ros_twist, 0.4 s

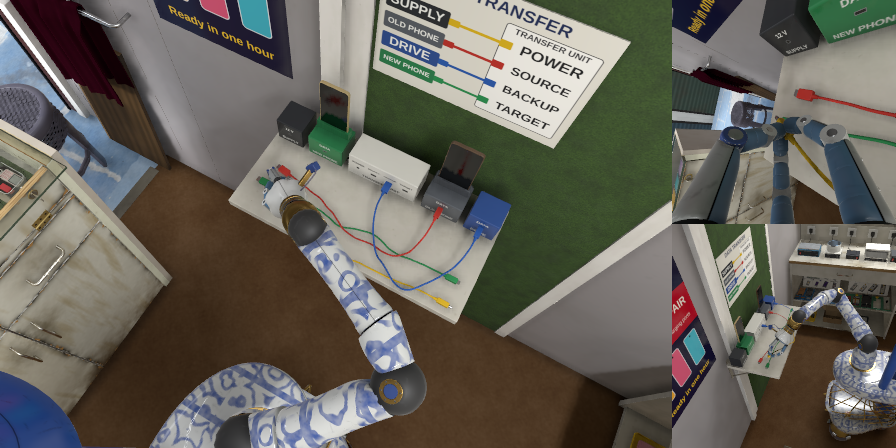R 565 232 61, 48 65 -59, -28 -53 -80, 3, tips 0 -6 143, 11 2 144, -11 2 144. Base. Camera 127 -157 1089, 37 19 -91, 48 -88 1

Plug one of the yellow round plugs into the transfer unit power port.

twist: {linear: {x: 0.089, y: -0.096, z: 0.014}, angular: {x: -0.06, y: -0.05, z: -0.82}}
gripper: {position: 0.000}
thumb: {thumb_x: 0.000, thumb_y: 0.000, thumb_z: 0.000}
index: {index_x: -0.003, index_y: 0.000, index_z: 0.000}
middle: {middle_x: 0.003, middle_y: -0.002, middle_z: -0.002}
cmd_vel: {linear: {x: 0.000, y: 0.000}, angular: {z: 0.000}}
